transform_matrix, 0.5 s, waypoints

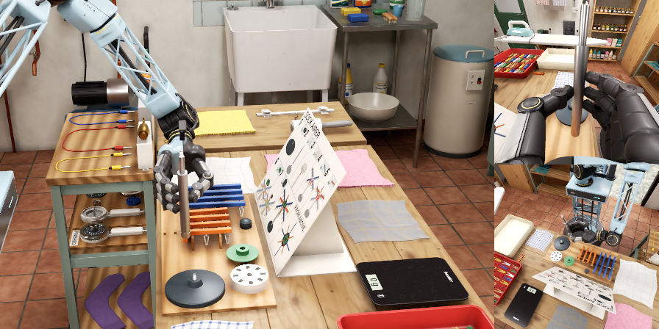R 566 82 1007, -2 -96 -27, -100 2 0, 16, tips 0 -16 174, 30 23 177, 0 23 177, -30 22 178. Camera 499 -1281 1714, 14 90 -42, 99 -15 0
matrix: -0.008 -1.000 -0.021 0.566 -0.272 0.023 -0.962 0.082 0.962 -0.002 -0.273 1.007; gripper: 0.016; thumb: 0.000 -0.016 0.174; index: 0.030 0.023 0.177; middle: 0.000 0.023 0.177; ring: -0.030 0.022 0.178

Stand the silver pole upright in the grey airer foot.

matrix: 0.006 -1.000 -0.026 0.578 -0.004 0.026 -1.000 0.005 1.000 0.007 -0.003 0.993; gripper: 0.001; thumb: 0.000 0.004 0.164; index: 0.030 0.012 0.173; middle: 0.000 0.012 0.174; ring: -0.030 0.011 0.174
